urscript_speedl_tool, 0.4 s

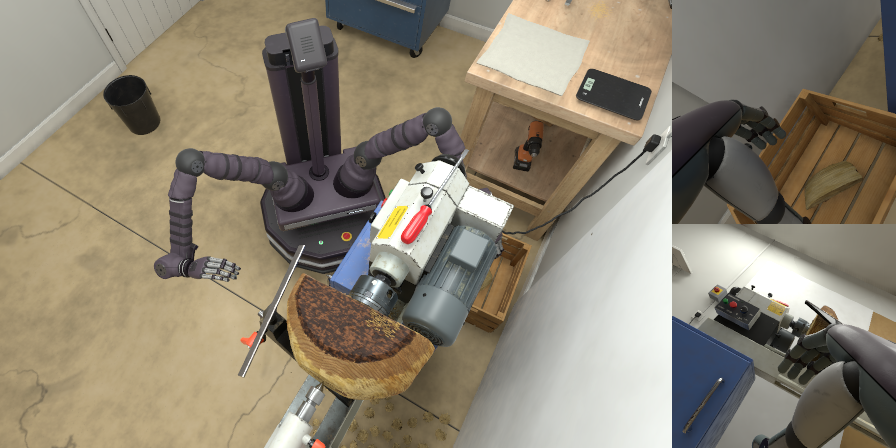R -388 1374 563, 92 34 -20, 33 -94 -10, 74, tips 15 -2 140, 21 86 141, 4 87 140, -13 87 136, -28 90 121. L 547 1673 797, -4 100 6, -56 -8 83, 112, tips 15 22 139, 21 -105 140, 4 -105 141, -12 -106 136, -27 -104 122. Camera 2053, -3 88 48, 100 3 0

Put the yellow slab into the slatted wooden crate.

speedl(in_tool([0.000, 0.000, 0.000, 0.00, 0.00, 0.00]), a=5) # right
rq_move(89) # right
set_thumb([0.000, 0.000, 0.000]) # right
set_index([0.000, 0.000, 0.000]) # right
set_middle([0.000, 0.000, 0.000]) # right
set_ring([0.000, 0.000, 0.000]) # right
set_little([0.000, 0.000, 0.000]) # right
speedl(in_tool([0.015, 0.033, -0.045, 0.11, 0.00, -0.08]), a=5) # left
rq_move(4) # left
set_thumb([0.000, 0.000, 0.000]) # left
set_index([0.000, 0.000, 0.000]) # left
set_middle([0.000, 0.000, 0.000]) # left
set_ring([0.000, 0.000, 0.000]) # left
set_little([0.000, 0.000, 0.000]) # left
